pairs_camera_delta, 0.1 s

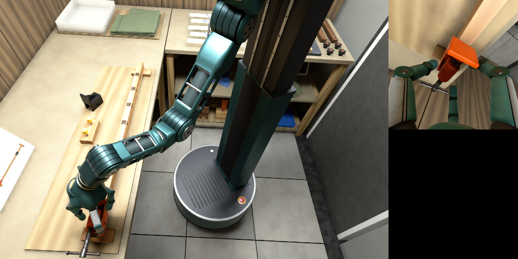R -289 260 712, -2 81 59, 100 3 -1, 70, tips 0 -44 153, 38 22 153, -38 22 152. Base. Camera 843, 5 -61 -79

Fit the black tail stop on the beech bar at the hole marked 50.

position x=+1 y=-13 z=-17 rotation rx=-0.3 ry=+0.3 rz=-0.2 grip=+26 thumb thumb_x=+0 thumb_y=-14 thumb_z=+0 index index_x=+13 index_y=+7 index_z=+0 middle middle_x=-13 middle_y=+7 middle_z=+0 | base forward=+0 left=+0 turn_left=+0.0
